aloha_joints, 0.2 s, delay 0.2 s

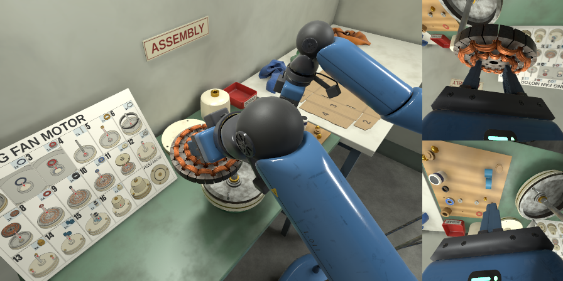R joints -11 -1 116 2 -107 -9, 442 -141 172, 14 5 -99, -34 94 0, 0. L joints -9 -17 138 5 -76 -5, 455 140 270, 69 -19 -70, 26 97 0, 48. Torso joints 788. Base. Camera 198 372 618, 51 -49 -71, -72 -70 -3
[-0.156, -0.294, 2.408, 0.080, -1.319, -0.094, 0.51, -0.186, -0.012, 2.029, 0.029, -1.869, -0.154, 0.00, 0.788, 0.000, 0.000, 0.000]

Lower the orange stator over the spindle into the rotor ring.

[-0.472, -0.199, 2.408, -0.193, -1.440, 0.219, 0.74, -0.185, -0.017, 2.034, 0.029, -1.867, -0.155, 0.00, 0.789, 0.000, 0.000, 0.000]
